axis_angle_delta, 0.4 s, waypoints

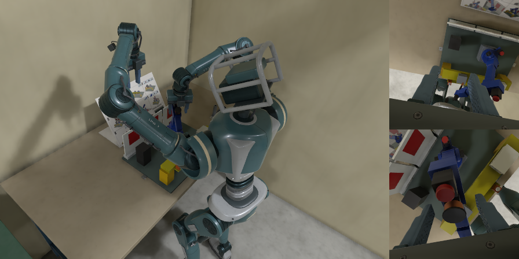R 345 61 335, 19 -10 -98, -45 -89 0, 64. L 441 230 488, 0 0 -100, 25 -97 0, 44. Base. Camera -382 635 1029, 55 -52 -65, -63 -77 9

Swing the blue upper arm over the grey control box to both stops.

right position: -2.4 1.3 7.2; rotation: 0.28 -0.37 -0.89 0.1
left position: 0.0 0.0 0.0
base: 0.0 0.0 0.0
